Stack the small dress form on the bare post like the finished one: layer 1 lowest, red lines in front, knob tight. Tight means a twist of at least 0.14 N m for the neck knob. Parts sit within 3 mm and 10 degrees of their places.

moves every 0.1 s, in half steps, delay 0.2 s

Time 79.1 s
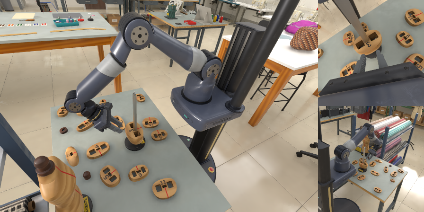C541 R467641376565575512516502401033e484537391

R464518499500538502500
R464518499500538502500
R463518497498538500500
R461518497498538500500
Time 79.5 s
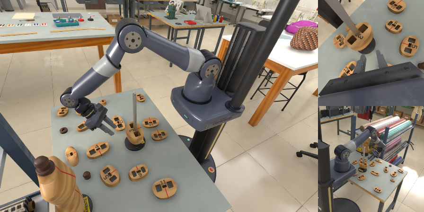C541 R459645376565576493487501401033e480543397

R459516497498538500500
R461518497500538500500
R462520499500538500500
R459520497500538500500
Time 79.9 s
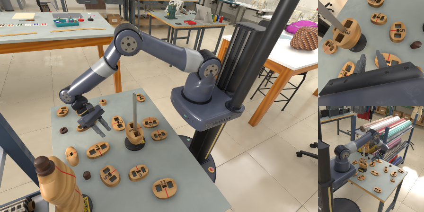C541 R450650375560576474460500409033e476549403

R457520497498538500500
R459522495498538500500
R463524495500536500500
R484530486500526500500
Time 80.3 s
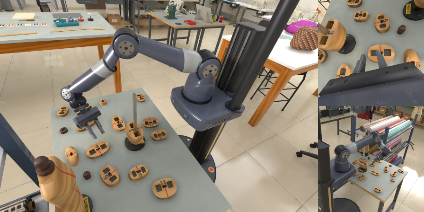C541 R441654374551575458435500424033e474554408

R501534480500514502500
R506522485500506502500
R503506496
hold
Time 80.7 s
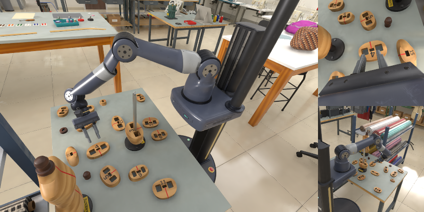C541 R437661371541575448422500438033e473558409

hold
hold
hold
R502498500
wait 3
R511514489
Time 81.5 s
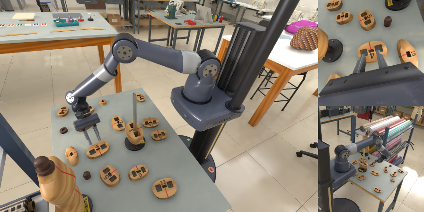C541 R437662370541575448421500438033e473559409

R519530477
R523536473
R519532477
R513518488
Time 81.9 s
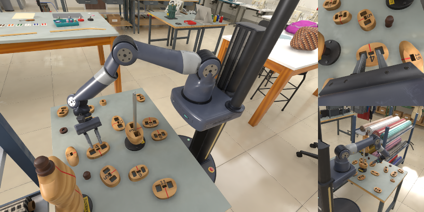C541 R440666367541575448421500438033e473560407

hold
hold
R500498500500500500467
hold
R502500500
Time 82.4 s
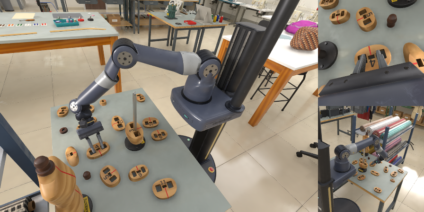C541 R441669364541575448421500438033e473563405

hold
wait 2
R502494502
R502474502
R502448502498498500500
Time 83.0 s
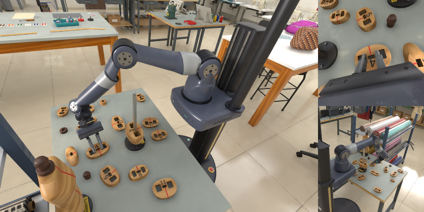C541 R441669364541575448421500438027e473563405

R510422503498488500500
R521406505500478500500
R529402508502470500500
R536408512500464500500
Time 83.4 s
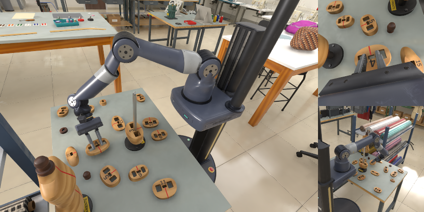C541 R442660365542575449424499436028e474554405

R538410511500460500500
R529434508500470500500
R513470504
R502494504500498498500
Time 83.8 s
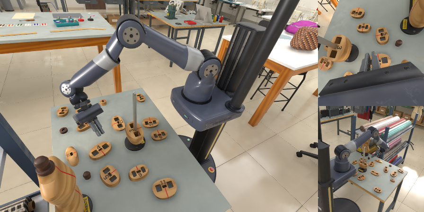C541 R449639367553576462442499419003e480539403

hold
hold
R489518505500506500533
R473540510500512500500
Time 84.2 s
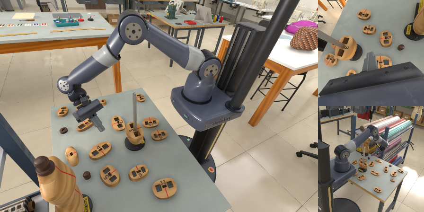C541 R450636367555575465446500416000e481537402

R460560515500516498500
R454570516500520500500
R458578516500520500500
R467574508500518500500
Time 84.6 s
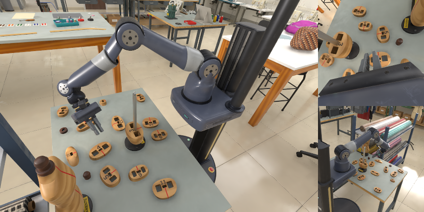C541 R445643369553575461440500420016e477545404

R489558495500512500500
R508538487
R513518490
R508506497
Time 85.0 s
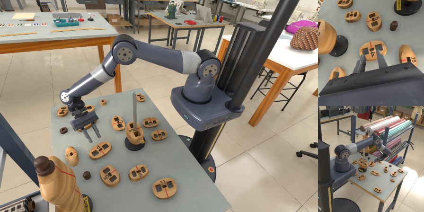C541 R438659370549575454431501428033e473560407

hold
hold
R511514491
R520530479
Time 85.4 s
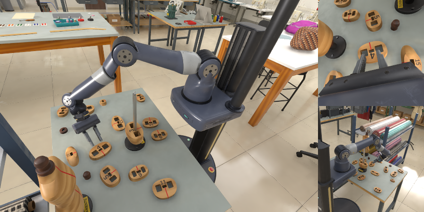C541 R440662369548575454431501428033e473561406

R523536477
R522530481
R515518490
hold
